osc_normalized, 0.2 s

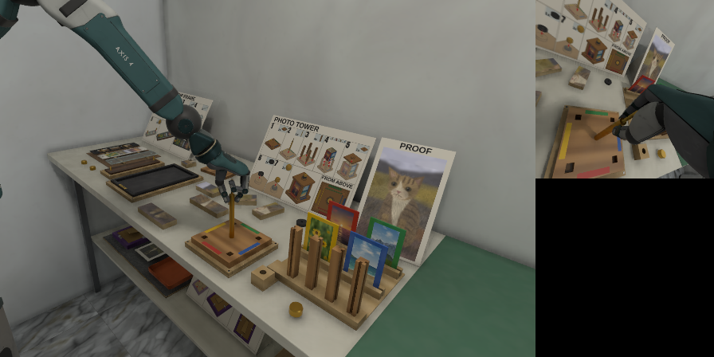R 119 -600 151, 7 1 -100, -2 -100 -1, 3, tips 16 34 124, 16 59 125, 7 44 70. Base. Camera -644 -469 535, 88 -26 -39, -26 -96 5

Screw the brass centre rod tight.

[0.000, 0.000, 0.000, 0.000, 0.000, 0.000, 0.83, -0.010, -0.018, 0.004, 0.003, 0.019, 0.001, 0.000, 0.000, 0.000, 0.000, 0.000, 0.000]
